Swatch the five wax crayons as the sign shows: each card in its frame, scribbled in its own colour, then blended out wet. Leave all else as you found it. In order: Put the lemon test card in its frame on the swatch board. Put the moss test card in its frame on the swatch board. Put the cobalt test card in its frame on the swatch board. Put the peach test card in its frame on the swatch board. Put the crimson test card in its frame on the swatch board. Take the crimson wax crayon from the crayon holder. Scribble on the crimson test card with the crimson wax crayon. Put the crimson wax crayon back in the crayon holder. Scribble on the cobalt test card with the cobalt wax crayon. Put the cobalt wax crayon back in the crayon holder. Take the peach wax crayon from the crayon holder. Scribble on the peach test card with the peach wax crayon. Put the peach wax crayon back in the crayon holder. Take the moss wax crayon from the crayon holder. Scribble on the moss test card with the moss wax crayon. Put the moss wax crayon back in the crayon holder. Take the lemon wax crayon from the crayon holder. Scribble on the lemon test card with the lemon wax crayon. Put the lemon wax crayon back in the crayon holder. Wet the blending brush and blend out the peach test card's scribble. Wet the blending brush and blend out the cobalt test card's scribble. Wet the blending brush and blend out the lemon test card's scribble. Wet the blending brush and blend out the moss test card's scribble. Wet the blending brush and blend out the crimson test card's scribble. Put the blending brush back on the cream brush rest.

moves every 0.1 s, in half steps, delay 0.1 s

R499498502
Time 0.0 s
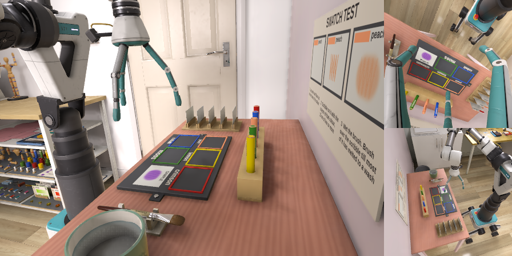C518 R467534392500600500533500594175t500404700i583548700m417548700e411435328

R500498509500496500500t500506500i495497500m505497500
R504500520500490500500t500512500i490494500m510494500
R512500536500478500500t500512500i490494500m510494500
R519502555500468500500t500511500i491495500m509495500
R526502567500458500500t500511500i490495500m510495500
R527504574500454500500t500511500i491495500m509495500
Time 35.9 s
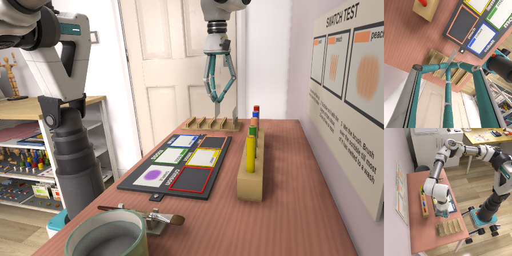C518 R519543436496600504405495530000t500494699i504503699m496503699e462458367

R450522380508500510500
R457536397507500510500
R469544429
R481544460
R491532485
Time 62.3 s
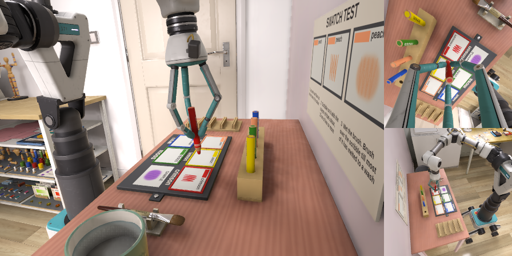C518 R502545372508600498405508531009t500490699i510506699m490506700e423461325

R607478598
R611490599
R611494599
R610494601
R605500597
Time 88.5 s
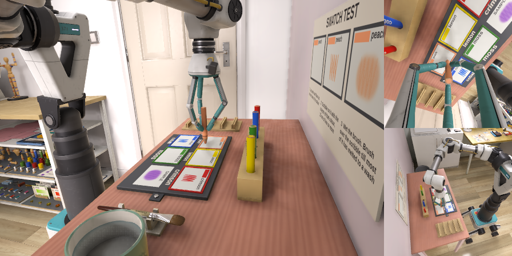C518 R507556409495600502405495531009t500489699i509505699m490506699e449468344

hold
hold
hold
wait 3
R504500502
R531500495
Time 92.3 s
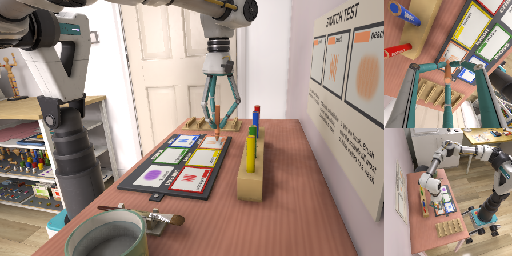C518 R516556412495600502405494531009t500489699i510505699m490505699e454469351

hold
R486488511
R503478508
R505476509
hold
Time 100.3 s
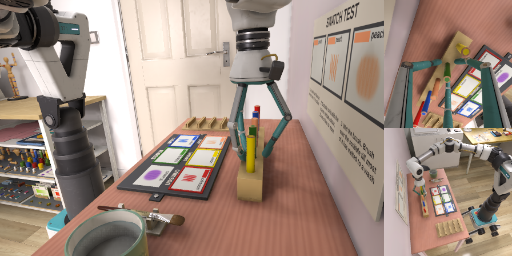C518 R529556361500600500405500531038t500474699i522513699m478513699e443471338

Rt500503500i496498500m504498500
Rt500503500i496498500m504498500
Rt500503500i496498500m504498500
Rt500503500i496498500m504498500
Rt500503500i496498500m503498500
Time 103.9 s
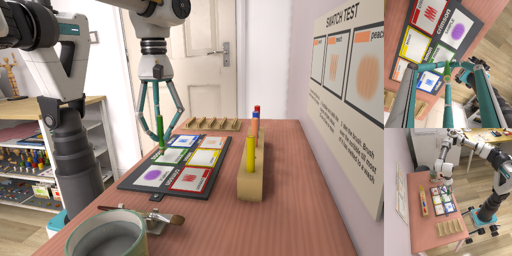C518 R477555390495600501405495530009t500487698i508505699m491505698e423467324

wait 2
R498500504
R498504504
R498508504
R499510502
hold
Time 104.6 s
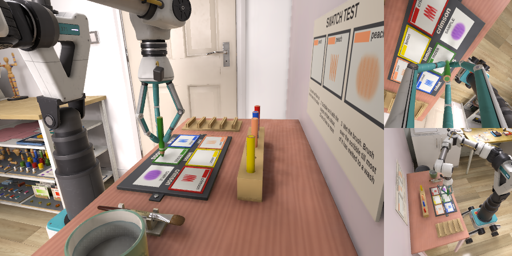C518 R477556390495600501405495530009t500487698i508505699m491505698e423467324

R499498502
hold
hold
Ri479483488
hold
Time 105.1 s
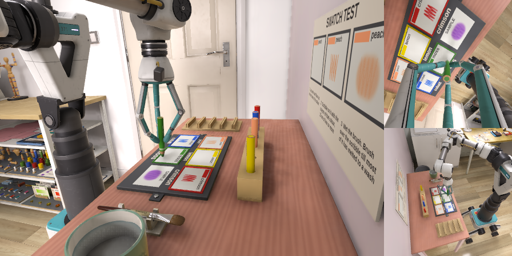C518 R477556390495600501405495530009t500487698i508505699m491505698e423468324

hold
hold
R504500500
R533500495
R560500488
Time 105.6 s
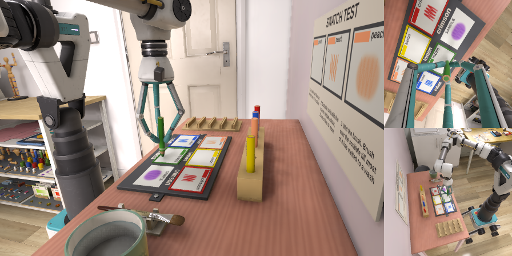C518 R477556390495600501405495530009t500486698i508504698m492505698e423468324

R560500490
R535498496
R481498513
R439498527i479485490m521486490
R436500528
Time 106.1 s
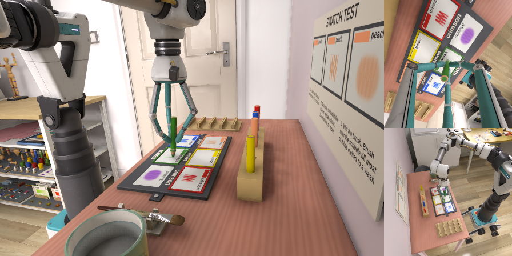C518 R484556389495600501405494530009t500485698i508504698m492504698e427468326

R463500518
R519500502
R561500491e526498516
R564500490
R537498495
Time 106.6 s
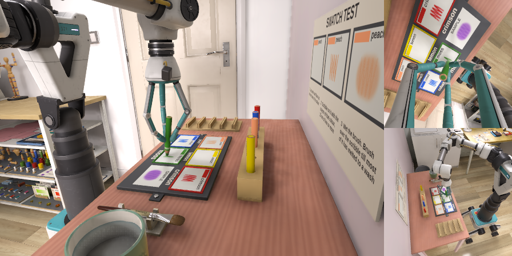C518 R483556391495600501405495530009t500486698i508504698m492504698e426468325

R482498511
R440498525
R437500526
R463500518t500519493m520485489
R519500502
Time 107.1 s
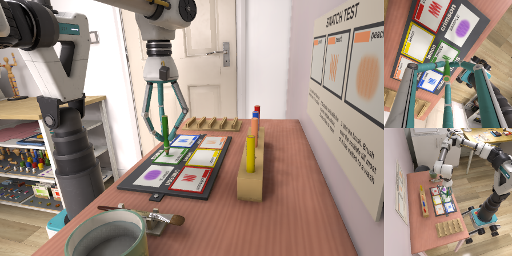C518 R479556393495600501405495530009t500486698i508504698m492504698e426467326

R560500490
R562500489
R537498497
R483498514
R442498526e480494486
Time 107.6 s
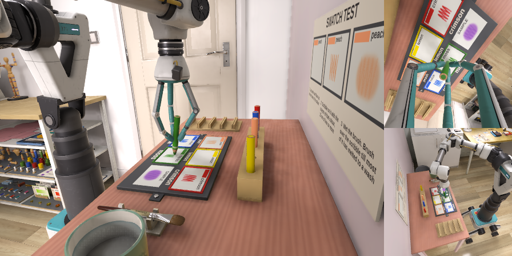C518 R486556392494600501405494530009t500486698i508504698m492504698e430468328

R437498526
R463500518
R517500501
R561500491
R564498490
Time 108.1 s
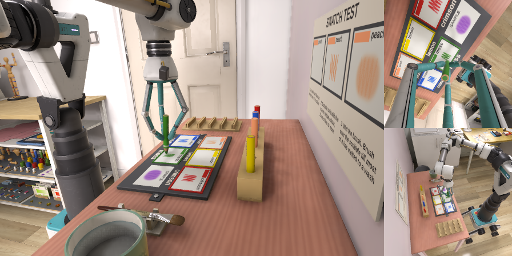C518 R480556395495600501405495530009t500486698i508504698m492504698e428467327

R537498495i479484489m519484490
R483498514
R442498526
R439498527
hold
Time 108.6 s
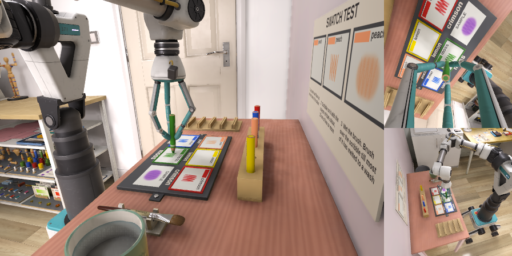C518 R482556396495600501405495530009t500485698i508504698m492504698e430468328

R488488512
R502478510
R505476509
hold
hold
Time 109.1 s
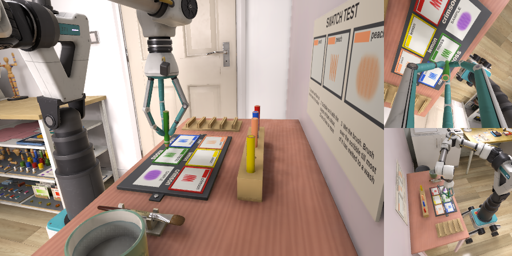C518 R480553398495600501405495530009t500485698i508504698m492504698e429467328

hold
hold
R506490496498502495500
R516480490495502487500
R530462478491502476500e476470489
R541450468487500466500
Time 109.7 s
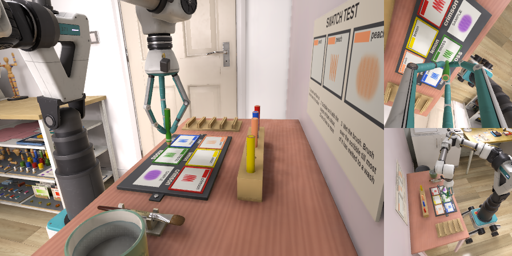C518 R482551397499600500405499531009t500485698i508504698m492504698e429466328

R560442455484500462500i480484490m519485491
R578444441486500463500
R594458429488500473500
R606474419492500483500e488498492
R612486415495500491500e504502502
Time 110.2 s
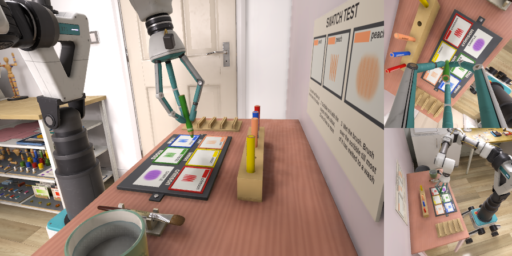C518 R497542385520598491407522530009t500485698i508504698m491504698e424460326

R617492413
R617494413
R614500416
R593516433
R566534451
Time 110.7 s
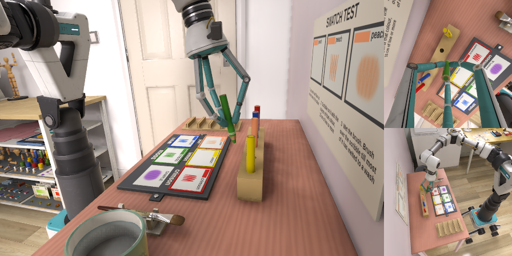C518 R520541367522597490408524530009t500485698i508504698m491504698e427461327

R539544474
R518544489
R508530497
R500516500
hold
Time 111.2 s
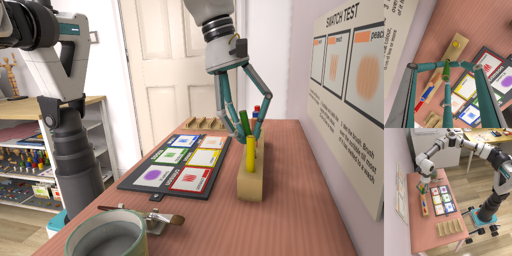C518 R526549362523597490408525530009t500485698i508504698m491504698e431466329

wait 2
R499498502
R502502501502500501500
R504504500
R506508501504500502500
R505508503
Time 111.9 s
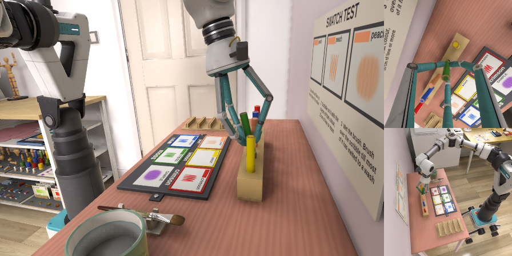C518 R527550362523597491408524530009t500485698i508504698m491504698e431467329

R501508503
R497506503
R491504505t500520492i481483489m518484490
R489504504499500502500
R497502503502500510500
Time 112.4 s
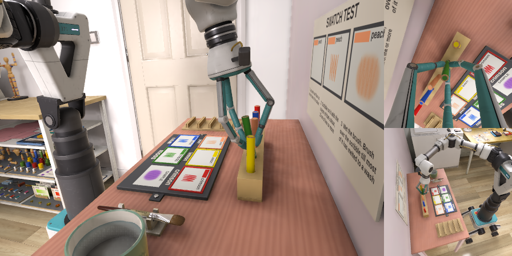C518 R527551362522597492408524530009t500485698i508504698m491504698e432468329

R504500500506500520500
R512502499508500526500
R516504499508500526500
R514506498507500523500
R512508499505500518500
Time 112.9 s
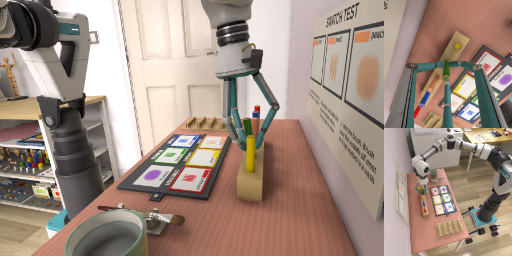C518 R527553362511599495406511531009t500485698i508503698m491503698e437469333

R506508501
R504510502
R499512502
R499512502
hold
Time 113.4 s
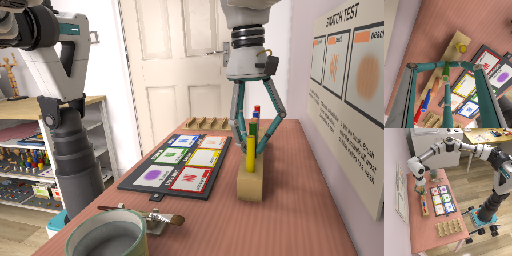C518 R528555362503600498405503531009t500485698i508503698m491503698e441471337

R499502502500500500500
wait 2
Rt500518494i484486492m516487492
Rt500508498i493494497m507495497
Rt500499500i501500500m499500500
Rt500499500i501500500m499500500
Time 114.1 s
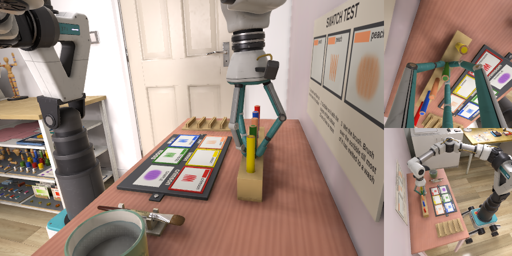C518 R528556362502600498405503531010t500484698i508503698m491503698e442472337

Rt500498500i501501500m498500500
Rt500498500i501501500m498501500
Rt500496500i504502500m496502500
Rt500490500i512507500m489507500
Rt500492501m490507501
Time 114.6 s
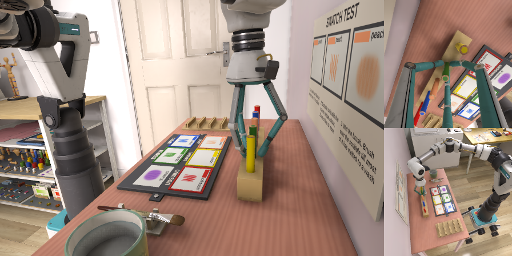C518 R528556362503600498405503531020t500479699i512506699m486506699e442472337

Rt500496501i508506501m493506501
Rt500501501
R495494497501500503500t500501500
R492492490503500503500
R486490474505500504500
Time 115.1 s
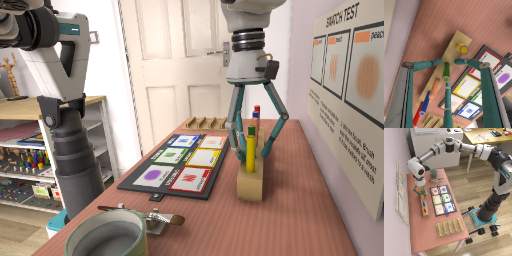C518 R528556361502600498405502531039t500474700i522513700m478513700e442472337

R481492456
R478496443
R478498437
R486500445e481498485
R493502457e493502492
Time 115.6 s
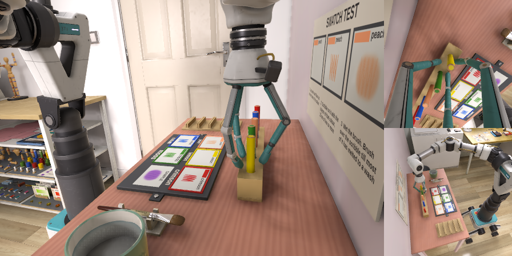C518 R524555352500600500405500531039t500474699i522513700m478513700e437473333

R499502473
hold
hold
hold
hold
Rt500504500i496497500m504498500
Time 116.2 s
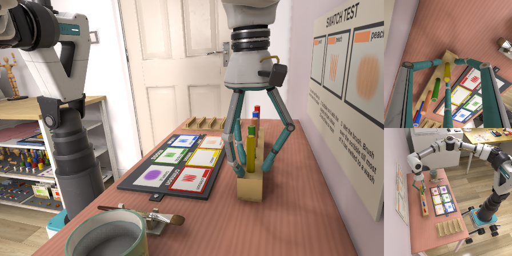C518 R524556347500600500405500531039t500474699i522513700m478513700e436472332

Rt500505500i495497500m505498500
Rt500505500i495497500m505498500
Rt500505500i495497500m505497500
Rt500505500i495497500m505497500
Rt500505500i495497500m505497500
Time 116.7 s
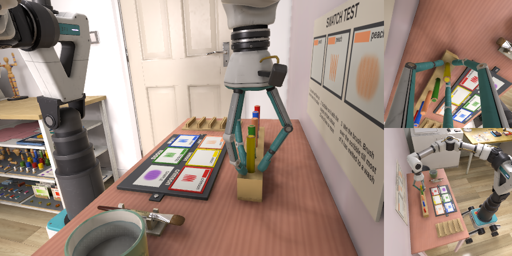C518 R524556347500600500405500531024t500481699i516509700m484509700e436472332

Rt500505500i495497500m505497500
Rt500505500i495497500m505497500
Rt500505500i495497500m505497500
Rt500503499i496498498m504497498
Rt500510496i486492494m514492494
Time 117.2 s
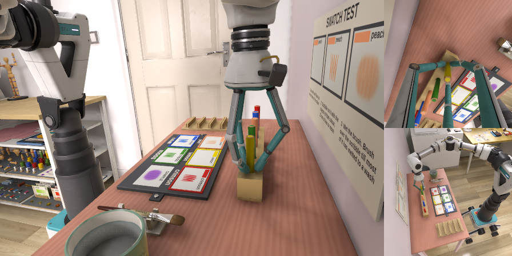C518 R524556347500600500405500531012t500487700i510506701m489506701e436472332

Rt500517492i477487488m523487488
R499492502t500520492i474485487m526485487
R499478502499500502500
R501458503500500504500
R501430503501500507500
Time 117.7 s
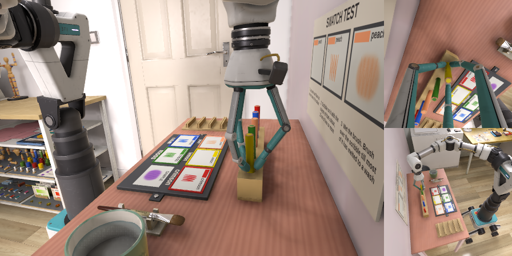C518 R524555347500600500405500531009t500488698i509505699m491506699e436472332

R495418511501500507500m525484487
R477424536501500507500
R455446565
R437474590
R425494602
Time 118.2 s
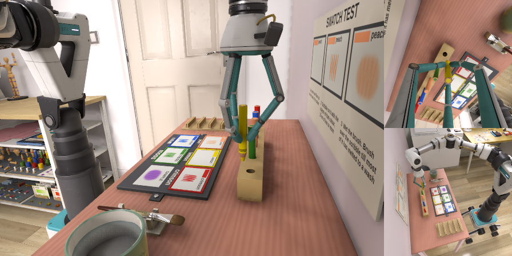C518 R521542353496600501405496531009t500488698i509505699m491506699e437466333

R419506608
R419510610e478494486
R419514610
R425524602
R437542583
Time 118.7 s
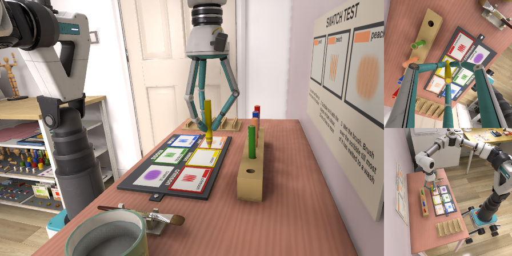C518 R506544374496600501405496531009t500488698i509505699m491506699e431464330

R455556559
R473556534
R485546517
R492528507502500501500
hold
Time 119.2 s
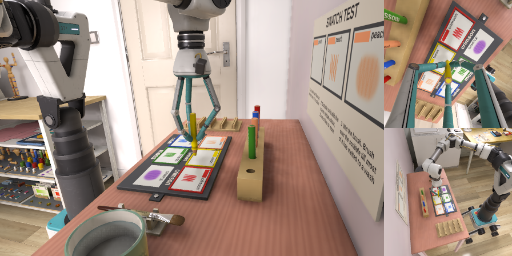C518 R499554383495600501405495531009t500488698i509505699m491506699e432468329

R499502502
hold
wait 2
R498502504
R498506504
R498510504
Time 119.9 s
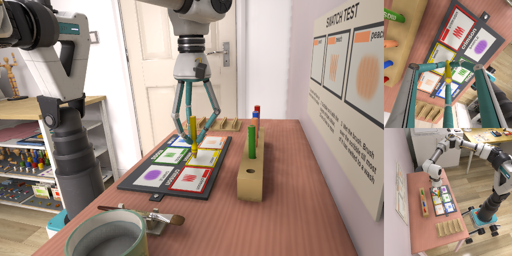C518 R499555383495600502405495531009t500488698i509505699m491506699e432469329

R499510502
R499498502
hold
hold
hold
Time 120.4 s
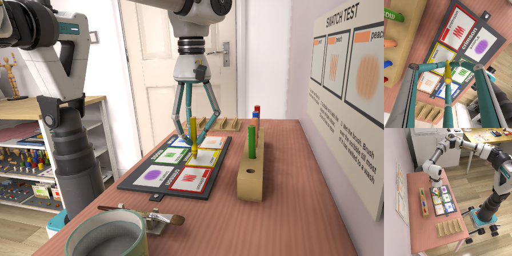C518 R499556383495600502405495531009t500488698i509505699m491506699e432470329

hold
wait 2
R504498500t500518494i475486488m525483487
R533500495
R560500488
R560500490
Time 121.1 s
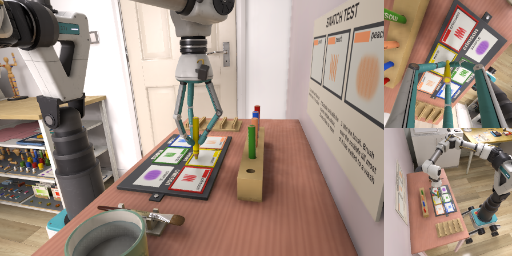C518 R501556383495600502405495531009t500488699i509505699m491505699e432470330

R534498498
R481498513
R439498527
R437498526
R463500518
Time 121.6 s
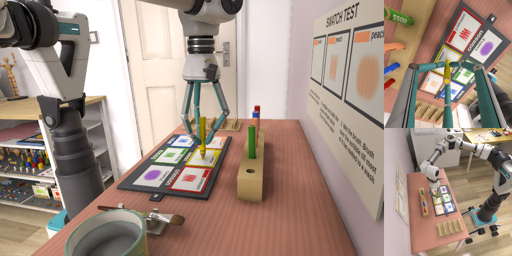C518 R502556384495600502405495531009t500487699i508505699m490505699e435470331

R519500502
R561500491t500519493i477486489m526485487
R564498490
R537498495
R481498513e494494495
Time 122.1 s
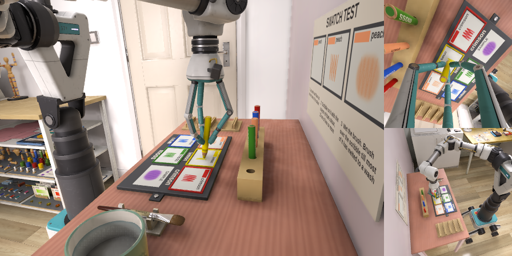C518 R507556383495600502405494531009t500487699i508505698m490505699e437471333

R439498527
R436498528
R464500516
R520500500
R562500489
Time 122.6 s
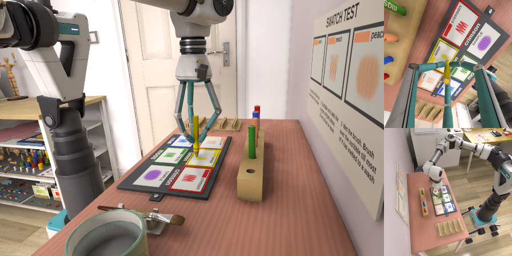C518 R500556387496600502405495531009t500487699i508505699m490505699e434469331

R562498489
R537498497
R481498513i478485489m526486487
R439498527
R437498526
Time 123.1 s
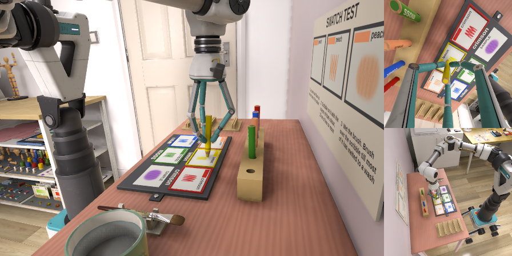C518 R506556386495600502405495531009t500487699i509504699m490505699e438470334

R463498518
R520500500
R561500491
R564500490
R537498497
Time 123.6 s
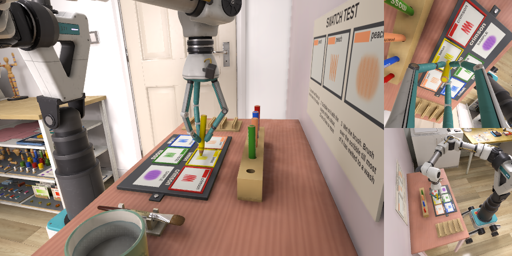C518 R505556387495600502405495531009t500487699i509504699m491505699e437470333

R483498514
R442498526e476492480
R439498527i477487489m524484487
R459496518
R486488511
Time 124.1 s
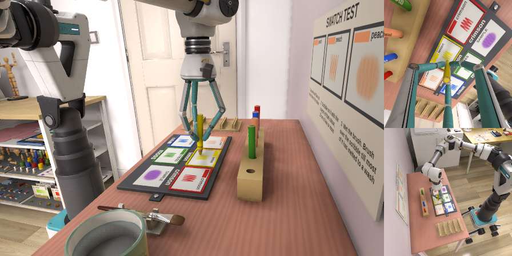C518 R501556390496600502405495531009t500487699i509504699m491505699e437470333

R503478508
R506476507
R504484506
hold
hold
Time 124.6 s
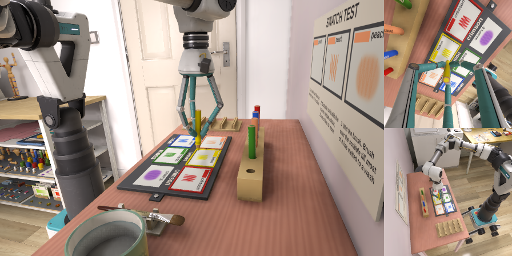C518 R501553391495600502405495531009t500487699i509504699m491505699e437468333

R503488495498500495500
R505476485497500488500
R512456468494500475500
R519442449492500465500
R531438424491500463500
R541444400492500465500
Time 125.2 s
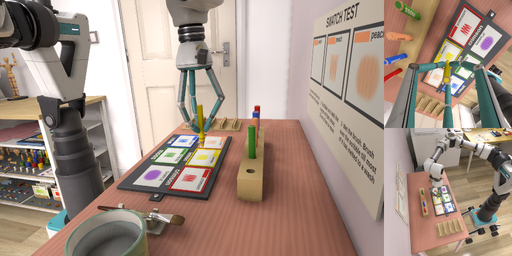C518 R504548386505600499405505531009t500487699i509504699m491505699e432465330

R552462381
R558478373497500488500
R561488367498500495500t500520492i476488489m524483487e474510484
R561496372e488510492
R551514394
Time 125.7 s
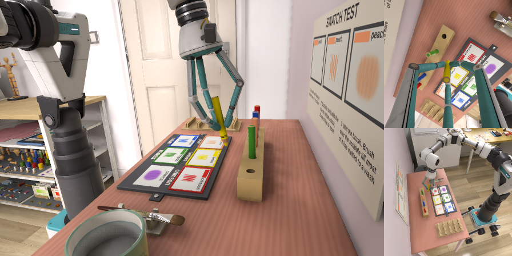C518 R514541363520598496407521530009t500487699i509504699m491505699e422465324

R538534423
R522546457
R513546482
R504530495
Ri477486489
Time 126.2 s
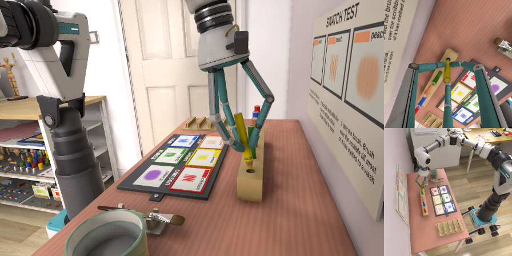C518 R522547348521598496407521530009t500488699i509505699m490505699e422468323

hold
hold
hold
R501500503
R504504502
R506506501
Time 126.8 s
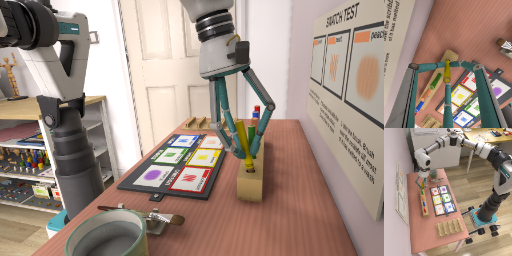C518 R522549348521598495407522530009t500488699i509505699m490505699e422469323

R506508501
R504508502
R499506502
R494504504
R489504504
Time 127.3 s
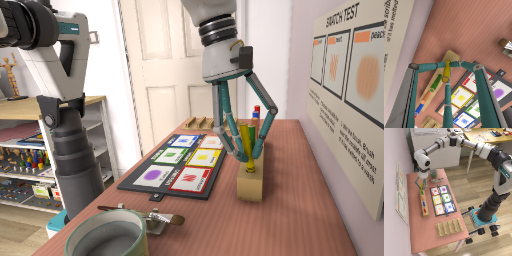C518 R523551347521598495407521530009t500488699i509505699m490505699e423470324

R491502505500500504500
R499502502502500514500
R509502500507500523500
R514504498508500526500
R516506499508500526500
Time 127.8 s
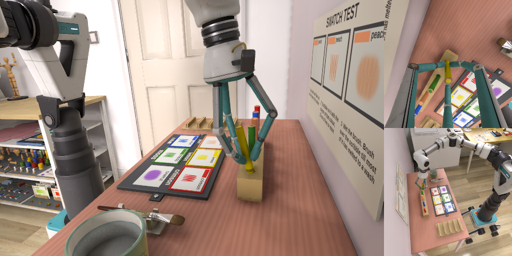C518 R522552348517598496406518530009t500487698i509504699m490505699e426470325

R512506499506500520500
R509508500504500515500
R504510500
R502512501
R499512502t499520493i478486490
